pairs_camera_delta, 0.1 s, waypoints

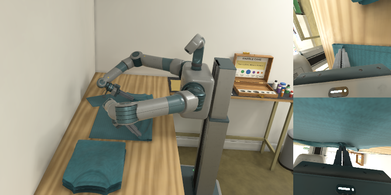R -113 7 2129, 87 45 21, 1 -43 90, 4. L -48 227 1702, 63 70 33, -77 57 28, 2. Base. Camera 977, 6 -90 -44

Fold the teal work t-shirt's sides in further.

R: position x=-1 y=+0 z=+0 rotation rx=+0.1 ry=-0.4 rz=+0.3 grip=-1 | L: position x=+0 y=+0 z=+0 rotation rx=+0.1 ry=-0.3 rz=+0.6 grip=-2 | base forward=+0 left=+0 turn_left=+0.0
